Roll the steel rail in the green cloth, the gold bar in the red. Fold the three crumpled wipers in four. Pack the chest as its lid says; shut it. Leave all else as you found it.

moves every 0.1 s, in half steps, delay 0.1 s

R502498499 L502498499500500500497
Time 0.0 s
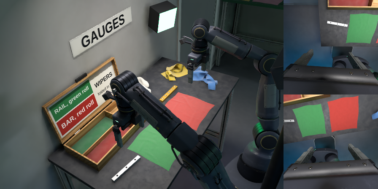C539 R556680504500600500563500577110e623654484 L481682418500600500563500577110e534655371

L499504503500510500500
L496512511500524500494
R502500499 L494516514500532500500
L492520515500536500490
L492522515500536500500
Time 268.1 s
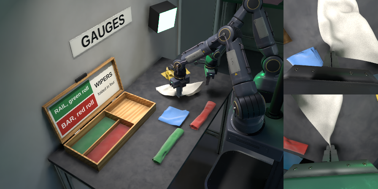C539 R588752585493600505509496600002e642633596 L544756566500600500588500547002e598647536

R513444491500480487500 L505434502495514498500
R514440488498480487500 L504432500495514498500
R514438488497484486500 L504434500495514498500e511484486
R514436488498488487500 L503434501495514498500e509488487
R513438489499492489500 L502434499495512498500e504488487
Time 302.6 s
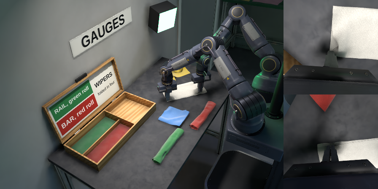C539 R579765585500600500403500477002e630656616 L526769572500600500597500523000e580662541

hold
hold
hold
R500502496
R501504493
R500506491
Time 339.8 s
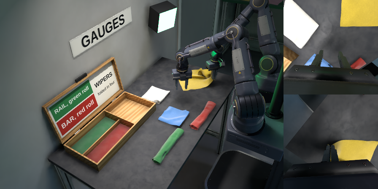C539 R604755604500600500404500471002e657640612 L548748573499600500600501506046e607648539

L530514550e516530523
L528518547500496500500e514532524
L526520547502494499500e510534524
L525524546
L523526542500496500500
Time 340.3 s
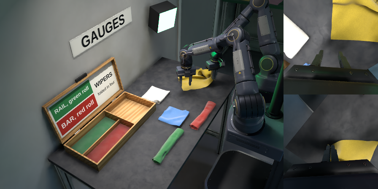C539 R604755604500600500404500471002e657640612 L556753587499600499599501511046e611656545

L520524539500496500500
L515520530
L509512518502498499500
hold
hold
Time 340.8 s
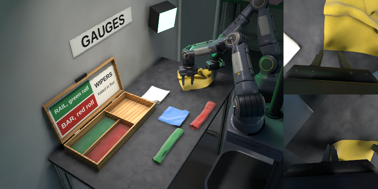C539 R604755604500600500404500471002e657640612 L561758596500600499599500513046e612663549

hold
L500510496
L500522496
L500530496
L500530496
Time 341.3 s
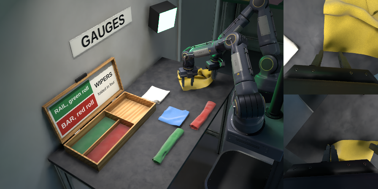C539 R604755604500600500404500471002e657640612 L561762596500600500599500514046e611664550

L500528496
L501526497e502518508
L501520497
L499516498
L499510498500500500497
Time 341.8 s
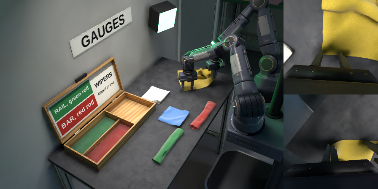C539 R604755604500600500404500471002e657640612 L561769596500600500599500514046e611668552

L501506497500500500509
hold
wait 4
L500506496500500500493
hold
hold
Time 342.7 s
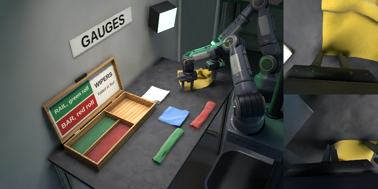C539 R604755604500600500404500471002e657640612 L560769596500600500599500513045e610669552

L500506496498500501504
hold
hold
L503506496500500500494
hold
L505506497500500500490
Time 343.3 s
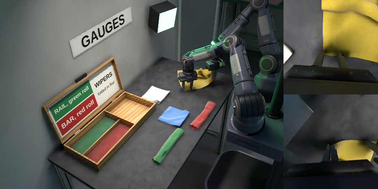C539 R604755604500600500404500471002e657640612 L560769596500600500599500513039e610669552

L507506496
L507506496500500500490
L507506496500500500490
L507506496498500501495
L507506496
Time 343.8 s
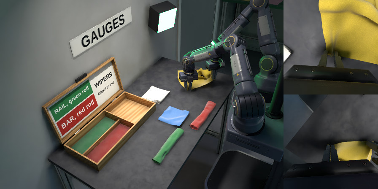C539 R604755604500600500404500471002e657640612 L562769596500600500599500513015e611668551

L507506496500500500493
L507506496
L507506496500500500495
L510506497
L510506497
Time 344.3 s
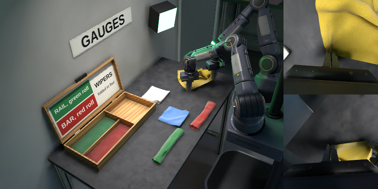C539 R604755604500600500404500471002e657640612 L563769596499600500599501513002e612668551

L509506496
L507506496
hold
hold
hold
R502492495500504500500 L505488493499498498500
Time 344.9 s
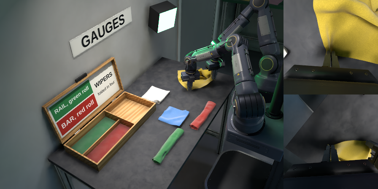C539 R604755604500600500404500471002e657640612 L564769596499600500599501513002e613668551

R503486492 L505468488499496498500
R504480489502506499500 L503448487500496500500
R503476487502506499500 L502440486500496500500e514470484
R502472486500506500500 L499440485
R499468485498504501500 L495440485498498501500
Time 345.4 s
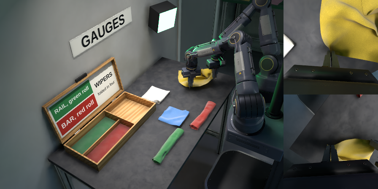C539 R604751602500600500403500476002e659637609 L565758594500600500599500516002e615662548

R495464480497504499500 L488440481497498499500
R490458476496504500500 L482438478495498498500
R486454471493504499500 L479440472493498499500e493480486
R485450470492504497500 L476440470493498499500e494482487
R484448468492504497500 L476438470492498497500
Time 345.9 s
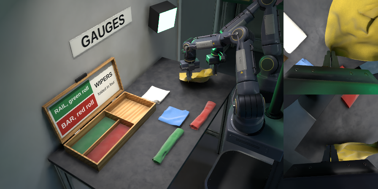C539 R602741597500600497402499479002e663634605 L561744589500600496598501518002e615654543

R482446469490504498500 L475438468490498498500
R487444469490504498500 L478440469490500498500
R490446471490502498500 L482442473490500498500
R496444473492500497500 L487438475490500498500
R499444476492500497500 L490438476493500499500e493488490
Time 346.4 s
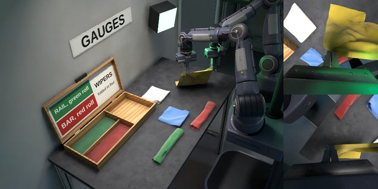C539 R598727589502599489402499482002e666631601 L555728582502599488598500518002e612649539

R503442474493500499500 L494438474493500499500
R506440472492500497500 L497438472492500497500
R511440472492500497500 L501438470491500500500
R512442474492500497500 L501442470491500500500
R514444475492500497500 L504444471493498499500
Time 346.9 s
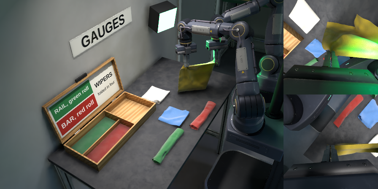C539 R599710582502598481402499481002e671628595 L555710575504598480598500518002e610644535

R514446475494500496500 L503448474493498499500e502490490
R514452479496500496500 L504454476494500501500e505494493
R516460483496500496500 L504462480494500501500
R513476489 L500476487
L496490493
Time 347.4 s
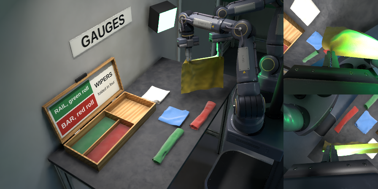C539 R601697577503597475402498482002e676626590 L557697569506597475598499518002e611641531

hold
hold
hold
hold
hold
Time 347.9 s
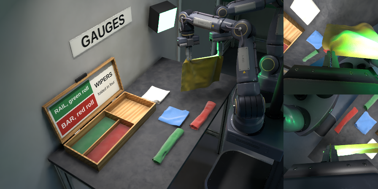C539 R601696577503597475402498481002e676626590 L557697569506596474598499519002e611641531

hold
hold
hold
R506514499 L496514496
R504530498498500496500 L496528496499500503500
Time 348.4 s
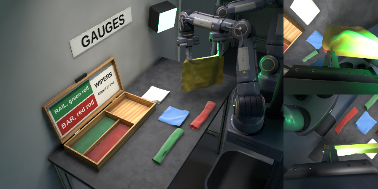C539 R601697577503597475402498481002e676626590 L557697569506596474598499519002e611641531

R504540498 L496540497
R503544501 L496544497497500504500
R504546503499500498500 L497546499496500502500
R502548508496500497500 L496546506496500502500
R500550513495500498500 L495548512496500500500e495530530
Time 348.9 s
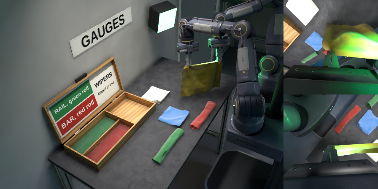C539 R601707577504596473402499481002e674627593 L557708569506596472598500518002e612643533

R501548520495502498500 L493548517496500500500
R501546524 L493546521
R498542528 L491542527
R498538532504500498500 L491538531
R496536538 L491536536504500503500
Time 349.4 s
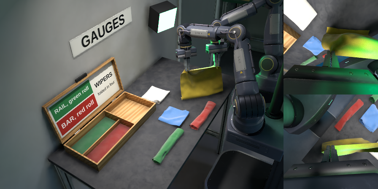C539 R600718582504595469402499482002e669630599 L556718575506595469598500518002e609650540

R496532540504500498500 L490534538
R496532542504500500500 L488532539504500503500
R496532545506500499500 L489530541505500502500
R496530545506500499500 L489530541505500502500
R496530540506500499500 L488530539505500502500
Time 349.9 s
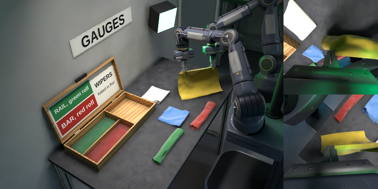C539 R598726594504596472402499482002e665634605 L554727586505596472598500518002e604658546

R497532539506500499500 L489532537507500501500
R497534539507500501500 L490534538508500503500
R497532539507500501500 L489534537508500503500
R496534540509500500500 L490534538508498503500e481542516
R496534540509500500500 L488534539508498503500
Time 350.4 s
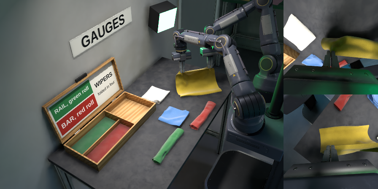C539 R596735605503597477402499481002e661638610 L551736598505597477598500518002e598667550

R497532539509500500500 L489534537511500504500
R496530538512502501500 L490532534511500504500
R498530537512502501500e489518519 L492530533511500504500
R498528532511500499500 L491528531510500502500
R499526530509500500500 L491524527510500502500
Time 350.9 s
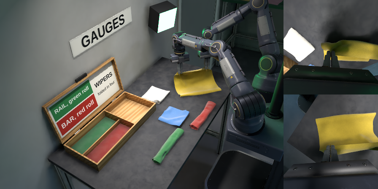C539 R594743616502599485402499482002e658642614 L550744608503599485598500518002e594676553

R499522525509500500500 L491522522508500503500
R503514514 L495512512
L496506502
hold
hold
hold
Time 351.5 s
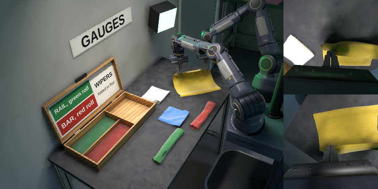C539 R593747620501599490402499481002e656644616 L549747612502599489598500518002e591680553

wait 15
R504498500502500499500 L496498497503498501500
R504490507506500499500 L496490504505498502500
R504482513509500500500 L497482513511500504500
R504474522513502500500 L496474520513500504500
R504470525516502501500 L496470524515500504500
R503468528517500503500 L495468525517500503500
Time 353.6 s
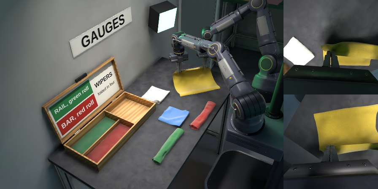C539 R592744622500600494402499481002e657642614 L548745614501600494598500518002e592677553

R503468528517500503500 L495466525518500504500
R503466528518500500500 L496464527516500505500
R503468528518500500500 L495468525515498504500
R501472524514500502500 L493472521515498504500
R503478519512502501500 L495476516513500503500
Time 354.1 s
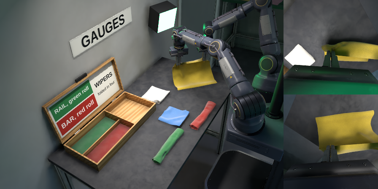C539 R592734630497599510402499481002e660637609 L548735623498600509598500518002e592673551

R504486512 L496486511508500503500
R504496504504500498500
hold
hold
hold
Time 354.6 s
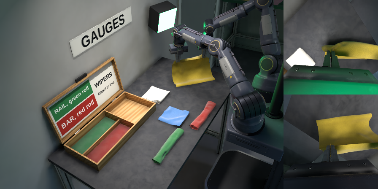C539 R592731633496599515402499481002e661636608 L547732625497599515598500518002e592671551

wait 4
R505484493496502497500 L497482490496500500500
R505466484492502497500 L498464483493500499500
R505454479489500496500 L498454474491498500500
R507450474489500496500 L498450470488498499500
R507450470489500496500 L501450466486500498500
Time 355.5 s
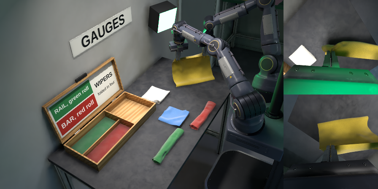C539 R592725630497599510402499481002e663635606 L548726623498599510598500518002e590670550

R507450465487500496500 L501450462486500498500
R508450462487502496500 L502450459487498497500
R510452462487502496500 L502452459487498497500
R510458457488500495500 L504458455488500499500
R511460454488500495500 L504460451488500499500
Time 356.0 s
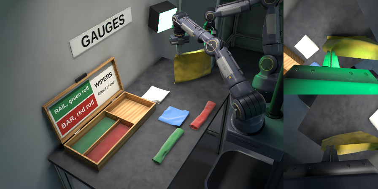C539 R593713622499600500402499482002e666632602 L548714615500600500598500518002e586669548

R514460448489500496500 L508458445488500499500e523468493
R514460444489500496500 L508460440487498497500e528468488
R517464440489500496500 L509466437488498499500e532460484
R516470438489500496500 L510470435488500499500
R516480438491502496500 L510478435489500501500
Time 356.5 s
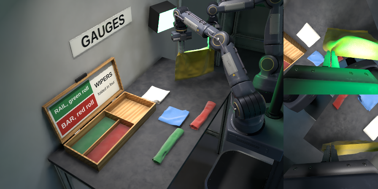C539 R595702609501599489402499481002e670629598 L551703602503599489598500519002e593658544

R514490439491502496500 L507488438491500500500
R515498441491500496500 L507496438491500500500
R516502438492500497500 L508500436491500500500
R515502436494500496500 L510502435494500501500
R516502438494500496500 L509502437494500501500
